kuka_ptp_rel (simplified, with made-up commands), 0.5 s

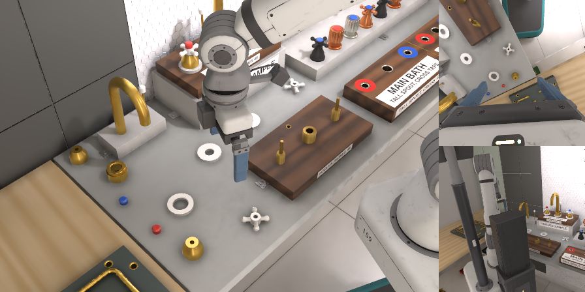R joints 25 3 119 0 57 -25, 414 -168 254, 0 0 -100, 0 100 0, 110. Torso joints 478. Base. Camera 620 414 894, -22 -67 -71, -94 34 -3

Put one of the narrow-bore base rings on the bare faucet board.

PTP_REL {A1 0.01, A2 -0.31, A3 -0.55, A4 0.00, A5 0.86, A6 -0.01}
SET_torso({t1 -39.9})
